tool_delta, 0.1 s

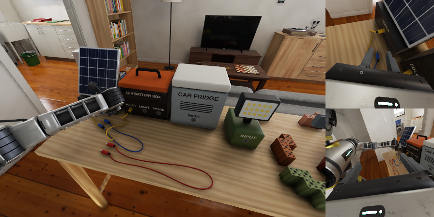R 220 137 87, -94 7 35, 35 5 94, 110. L -276 393 483, -53 67 53, 70 0 71, 36. Base. Camera 491, 0 62 78, 100 0 0

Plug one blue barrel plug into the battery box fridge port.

R500500500 L485500512502499499500 B500500500
